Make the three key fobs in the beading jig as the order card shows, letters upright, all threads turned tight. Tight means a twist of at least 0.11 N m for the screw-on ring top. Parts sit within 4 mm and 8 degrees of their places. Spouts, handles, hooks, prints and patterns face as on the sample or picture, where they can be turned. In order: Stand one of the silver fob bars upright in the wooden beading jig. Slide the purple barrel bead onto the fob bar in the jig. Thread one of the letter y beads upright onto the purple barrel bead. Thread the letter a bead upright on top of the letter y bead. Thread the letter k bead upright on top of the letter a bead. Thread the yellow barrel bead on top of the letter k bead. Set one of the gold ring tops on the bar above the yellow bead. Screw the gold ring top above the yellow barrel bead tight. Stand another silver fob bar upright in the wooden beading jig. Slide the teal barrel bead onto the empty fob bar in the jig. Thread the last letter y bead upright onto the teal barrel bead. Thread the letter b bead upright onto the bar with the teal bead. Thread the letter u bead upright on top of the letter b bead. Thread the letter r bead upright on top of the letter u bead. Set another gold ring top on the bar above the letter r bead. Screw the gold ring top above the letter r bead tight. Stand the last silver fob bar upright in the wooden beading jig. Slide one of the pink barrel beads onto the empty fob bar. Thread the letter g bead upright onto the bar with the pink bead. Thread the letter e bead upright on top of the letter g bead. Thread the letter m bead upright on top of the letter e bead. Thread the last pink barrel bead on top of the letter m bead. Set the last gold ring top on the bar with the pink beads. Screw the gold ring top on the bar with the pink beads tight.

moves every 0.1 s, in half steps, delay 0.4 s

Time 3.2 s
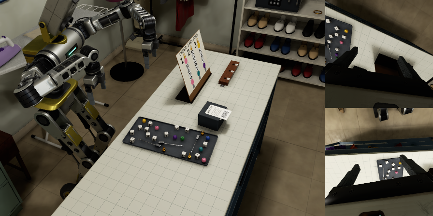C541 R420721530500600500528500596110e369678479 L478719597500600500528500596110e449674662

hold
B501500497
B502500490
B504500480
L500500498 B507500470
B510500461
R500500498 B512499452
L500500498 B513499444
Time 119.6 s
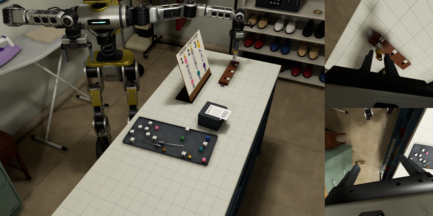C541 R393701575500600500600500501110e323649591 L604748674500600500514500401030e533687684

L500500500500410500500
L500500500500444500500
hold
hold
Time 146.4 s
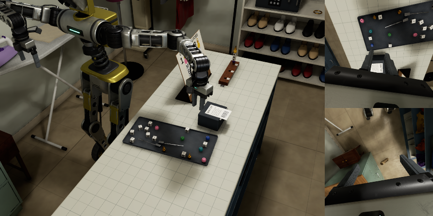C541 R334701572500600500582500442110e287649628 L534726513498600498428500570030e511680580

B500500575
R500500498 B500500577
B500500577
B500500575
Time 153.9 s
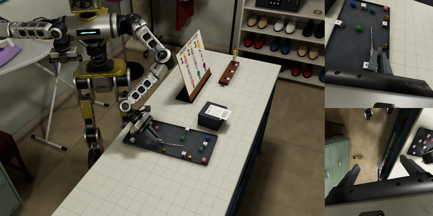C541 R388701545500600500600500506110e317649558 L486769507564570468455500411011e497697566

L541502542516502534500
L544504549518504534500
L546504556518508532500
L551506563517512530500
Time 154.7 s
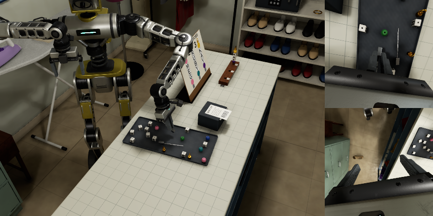C541 R388701545500600500600500506110e317649558 L503769525521597488452500412011e520689589

L561508589517528519500
L562506591515530517500
L562506593515532515500
L562506593516532513500
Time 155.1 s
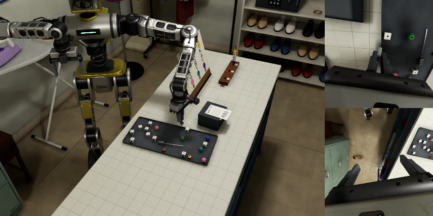C541 R388701545500600500600500506110e317649558 L516771541501600500440500420011e527687605

L562504593514534511500
L563502595515536509500
L563502595515534507500
L563502595515534505500
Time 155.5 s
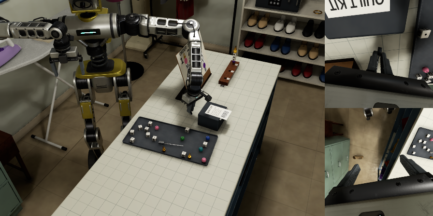C541 R388701545500600500600500506110e317649558 L529772562489599512424500435011e530685617

L564500593513536505500
L564498593513536505500
L564496593515534505500
L564494593516534503500
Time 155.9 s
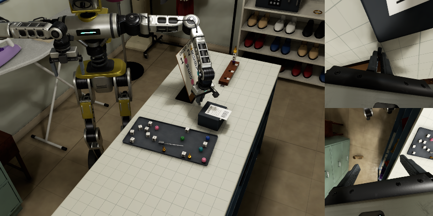C541 R388701545500600500600500506110e317649558 L542773582488596526410500456011e531682626

Re500500500 L564494592514536501500e497494528
L566494592514536501500e497496528
L566494590514536501500
L568492592514536499500
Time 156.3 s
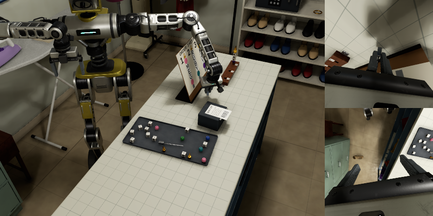C541 R388701545500600500600500506110e317649558 L556772603492592539402500481011e531680632

L568490592515534497500
L566488590515534497500
L570488595515534495500
L567490588513534494500
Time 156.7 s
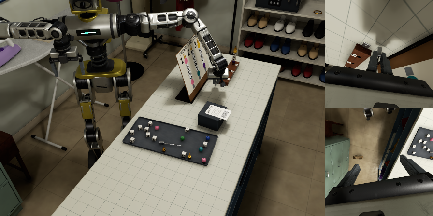C541 R388701545500600500600500506110e317649558 L571771623504587549400500508011e530679637

L562488581513532494500e497494516
L548490560511524496500e495498513
L531494539507516497500
L515496519
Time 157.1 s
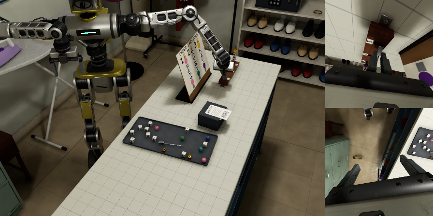C541 R388701545500600500600500506110e317649558 L585769643519581555406500533011e529676641

L505498507500502498500
L500500500500500498500
hold
L498500498
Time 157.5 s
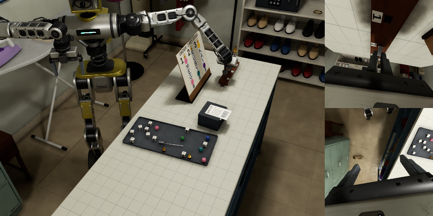C541 R388701545500600500600500506110e317649558 L594767655530577556412500548011e529675643

L499498496
L492492486498500502500
L485484471495498503500
L474476446486494508500
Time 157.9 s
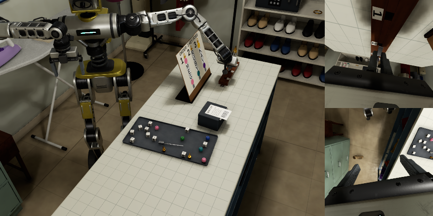C541 R388701545500600500600500506110e317649558 L594767655531576556412500548011e529675644

L462472424477492512500
L454478408471490515500
L453490402468490516500e495502513
L452506397469490514500e499510504
